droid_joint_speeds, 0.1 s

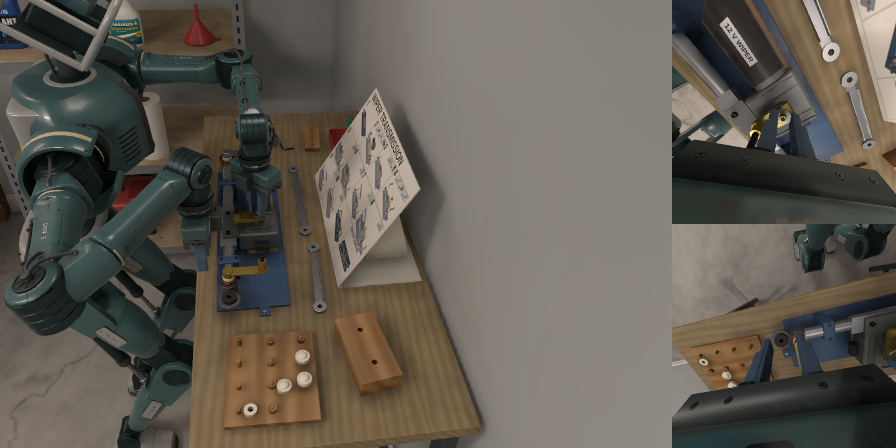R joints 108 87 -90 137 -76 102 -128, 281 -320 153, 0 0 -100, 0 100 0, 32. L joints 93 -5 -88 82 92 -92 -47, 390 -118 104, 0 0 -100, 71 -70 0, 17. Torso joints 371. Base. Camera 395 -1144 928, 13 75 -65, 99 -14 4

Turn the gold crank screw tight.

[-0.01, 0.00, -0.01, 0.01, -0.01, -0.01, 0.00, 0.71, -0.03, 0.01, 0.01, 0.02, -0.03, -0.01, 2.15, 0.85, 0.004, 0.000, 0.000, 0.00]
